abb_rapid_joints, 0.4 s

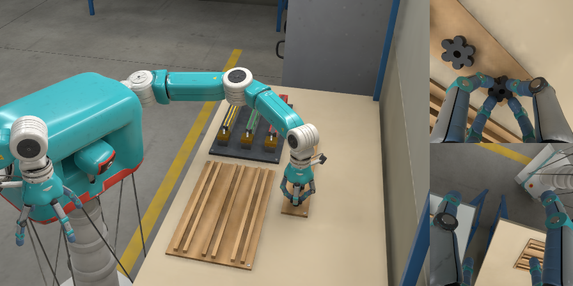R joints 115 81 -76 109 123 -105 -34, 375 -294 1144, 0 -1 -100, 0 100 -1, 126, tips 0 -73 123, 72 0 123, 0 72 123, -72 0 123. L joints 90 54 -90 57 -75 80 45, 601 366 903, 1 0 -100, 90 44 1, 22, tips 0 17 122, 22 0 122, 0 -18 122, -22 0 121. Torso joints 385. Base. Camera 1140 -657 1871, -53 63 -56, 77 64 0
T_ROB_R: MoveAbsJ [114.7,81.2,-75.8,108.6,122.8,-104.5,-33.8], vmax, fine, tool0;
T_ROB_R: g_MoveTo 126.1;
T_ROB_R: Set_thumb [0.0,-72.6,123.2];
T_ROB_R: Set_index [72.4,0.0,123.3];
T_ROB_R: Set_middle [0.0,72.4,123.3];
T_ROB_R: Set_ring [-72.4,0.0,123.3];
T_ROB_L: MoveAbsJ [89.6,54.2,-90.3,57.5,-75.1,80.5,45.5], vmax, fine, tool0;
T_ROB_L: g_MoveTo 22.0;
T_ROB_L: Set_thumb [0.0,17.3,121.6];
T_ROB_L: Set_index [22.4,0.0,122.3];
T_ROB_L: Set_middle [0.0,-18.0,121.9];
T_ROB_L: Set_ring [-22.0,0.0,121.3];
Set_torso [385.3];
Set_base [0.0,0.0,0.0];

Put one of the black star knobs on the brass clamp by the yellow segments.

T_ROB_R: MoveAbsJ [114.7,81.2,-75.8,108.6,122.8,-104.5,-33.7], vmax, fine, tool0;
T_ROB_L: MoveAbsJ [94.2,56.9,-89.6,59.4,-73.9,85.6,50.2], vmax, fine, tool0;
T_ROB_L: g_MoveTo 7.0;
T_ROB_L: Set_thumb [0.0,0.3,112.5];
T_ROB_L: Set_index [-5.7,0.0,107.2];
T_ROB_L: Set_middle [0.0,6.9,106.9];
T_ROB_L: Set_ring [3.0,0.0,108.3];
Set_base [0.0,0.1,0.0];
